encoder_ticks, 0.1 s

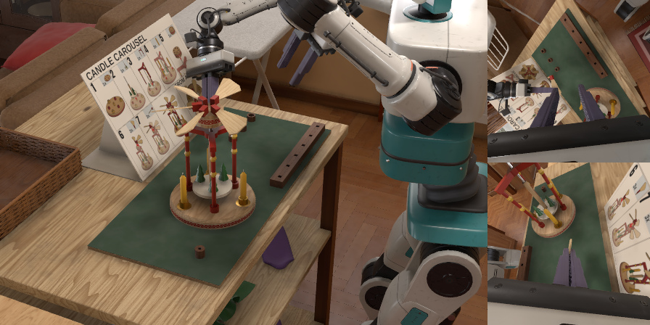R joints 94 26 -122 53 -22 69 124, 567 -105 107, -15 66 -74, 83 -32 -45, 2. L joints 130 11 -98 117 -81 68 -24, 363 -63 281, 40 -20 -89, -65 63 -43, 44. Torso joints 363. Base. Camera 119 1633 1109, 17 -83 -53, -98 -20 0
3123,2344,655,2652,1802,2830,3454,2,3530,2168,936,3384,1125,2821,1774,44,363,0,0,2048

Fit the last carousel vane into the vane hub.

3115,2392,675,2705,1874,2858,3546,0,3530,2167,936,3384,1125,2821,1774,44,363,0,0,2048
